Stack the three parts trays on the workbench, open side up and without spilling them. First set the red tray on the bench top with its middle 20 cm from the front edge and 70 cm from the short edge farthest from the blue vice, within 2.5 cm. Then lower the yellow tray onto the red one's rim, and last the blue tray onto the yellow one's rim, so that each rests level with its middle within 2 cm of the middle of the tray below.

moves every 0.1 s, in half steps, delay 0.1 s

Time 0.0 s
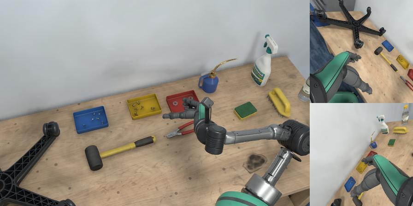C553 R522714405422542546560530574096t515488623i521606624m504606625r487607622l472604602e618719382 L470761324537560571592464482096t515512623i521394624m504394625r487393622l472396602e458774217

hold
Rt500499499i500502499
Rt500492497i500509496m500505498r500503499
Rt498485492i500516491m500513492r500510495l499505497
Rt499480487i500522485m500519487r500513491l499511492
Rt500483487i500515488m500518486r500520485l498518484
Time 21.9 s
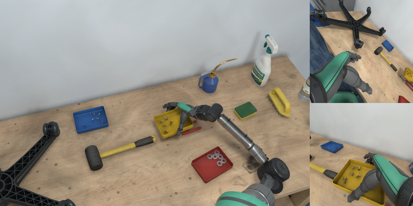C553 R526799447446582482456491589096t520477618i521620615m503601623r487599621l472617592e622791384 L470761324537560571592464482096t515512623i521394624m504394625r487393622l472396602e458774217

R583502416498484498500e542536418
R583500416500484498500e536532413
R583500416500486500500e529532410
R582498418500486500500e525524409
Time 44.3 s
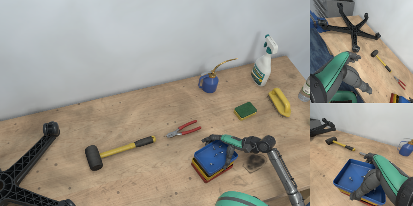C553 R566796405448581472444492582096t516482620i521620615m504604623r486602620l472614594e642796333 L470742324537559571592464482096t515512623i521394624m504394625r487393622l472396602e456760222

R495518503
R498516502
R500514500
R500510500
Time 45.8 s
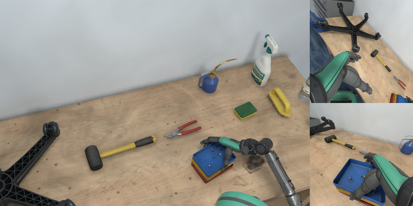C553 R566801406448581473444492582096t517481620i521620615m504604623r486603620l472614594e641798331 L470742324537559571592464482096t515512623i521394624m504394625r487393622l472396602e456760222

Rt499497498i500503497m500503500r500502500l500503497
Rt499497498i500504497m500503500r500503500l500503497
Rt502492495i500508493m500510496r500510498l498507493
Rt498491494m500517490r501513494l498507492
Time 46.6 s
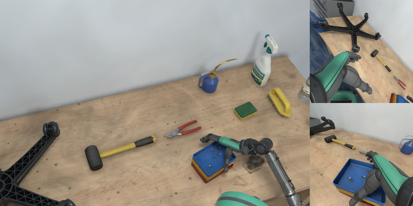C553 R566801406448581472444492582096t515470612i521629607m504625613r487622612l470624585e641798331 L470742324537559571592464482096t515512623i521394624m504394625r487393622l472396602e456760222

Ri500496504
Ri500495504
R500490500i500497503
R500470500
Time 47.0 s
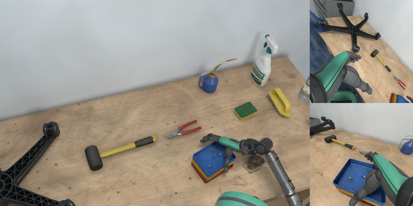C553 R566801406448581472444492582096t515469612i521625611m504625613r488625610l471621588e641798331 L470742324537559571592464482096t515512623i521394624m504394625r487393622l472396602e456760222

R503446505
R512426512
R527424529e515468552
R544434549
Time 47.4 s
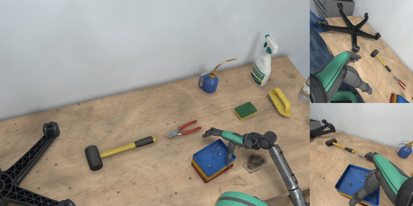C553 R567790408448581473444492582096t515469612i521624612m504625613r488625610l471621589e642795336 L470742324538559571592464482096t515512623i521394624m504394625r487393622l472396602e456760222

R554446561
R559456566e497488558
R552464559e489498559
R540472546
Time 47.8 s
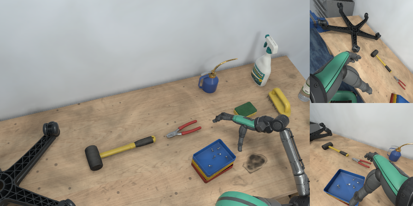C553 R579779420448581472444492582096t515469612i521624612m504625613r488625610l471621589e644790348 L470743324537559571592464482096t515512623i521394624m504394625r487393622l472396602e456760222

R525482529500500500500
R512492512
R504498503
hold
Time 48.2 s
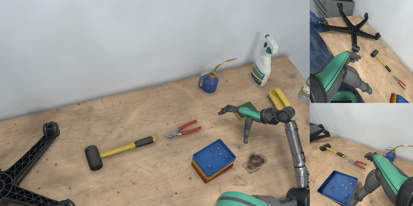C553 R583776425448581472444492582096t515469612i521624612m504625613r488625610l471621589e643789355 L470742324537559571592464482096t515512623i521394624m504394625r487393622l472396602e456760222

hold
hold
hold
hold
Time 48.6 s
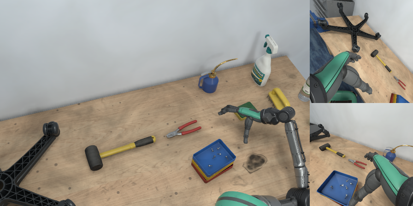C553 R583776425448581472444492582096t515469612i521624612m504625613r488625610l471621589e643789355 L470742324537559571592464482096t515512623i521394624m504394625r487393622l472396602e456760222

hold
hold
hold
hold
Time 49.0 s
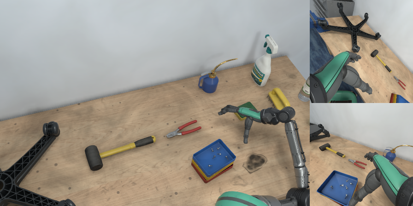C553 R583776425448581472444492582096t515469612i521624612m504625613r488625610l471621589e643789355 L470742324537559571592464482096t515512623i521394624m504394625r487393622l472396602e456760222

done
